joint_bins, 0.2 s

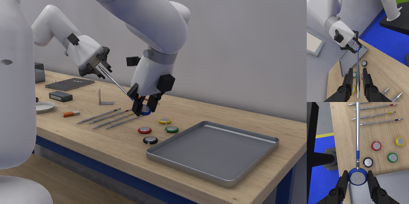R joints 42 8 -15 110 29 56 -80, 513 -18 132, -1 40 -91, 100 3 0, 44. L joints -1 -1 -9 122 66 84 -167, 507 189 201, 3 -92 -39, -72 25 -65, 22. Camera -8 -685 388, 61 74 -28, 77 -64 0

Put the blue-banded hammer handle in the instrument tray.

128 128 128 128 128 128 128 97 128 128 128 128 128 128 128 63
